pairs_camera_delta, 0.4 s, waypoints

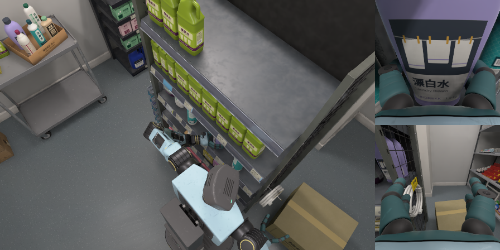R 469 537 1455, 77 -57 28, 64 67 -38, 112, tips 19 -67 131, 19 67 130, -19 67 130, -19 -67 131. L 212 82 1751, 100 -8 1, 8 87 -48, 103, tips 18 60 131, 19 -60 131, -19 -57 132, -19 57 132. Base. Camera 1655, -3 -48 -88

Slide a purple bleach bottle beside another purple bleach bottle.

R: position x=+0 y=+1 z=+0 rotation rx=+0.1 ry=+0.0 rz=+0.0 thumb thumb_x=+0 thumb_y=-1 thumb_z=+0 index index_x=+0 index_y=+0 index_z=+0 ring ring_x=+0 ring_y=+0 ring_z=+0 | L: position x=+13 y=+127 z=-74 rotation rx=-0.3 ry=-5.9 rz=-10.1 grip=-14 thumb thumb_x=+0 thumb_y=-28 thumb_z=+3 index index_x=+0 index_y=+41 index_z=+1 middle middle_x=+0 middle_y=+39 middle_z=+1 ring ring_x=+0 ring_y=-39 ring_z=+0 | base forward=+0 left=+0 turn_left=+0.0
